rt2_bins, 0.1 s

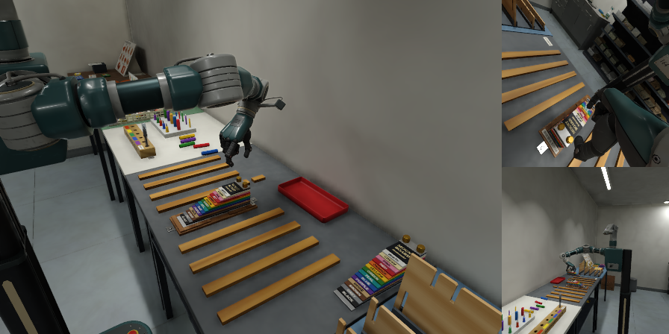R 533 -83 170, 0 0 -100, -92 -39 1, 39, tips 15 10 115, 15 84 116, 6 44 74, -10 40 66, -22 39 59. Base. Camera 119 -808 598, 47 74 -47, 85 -53 0

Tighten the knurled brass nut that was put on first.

0 125 132 132 128 128 142 151 128 127 128 128 128 128 128 128 128 128 128 128 128 128 128 128 128 128
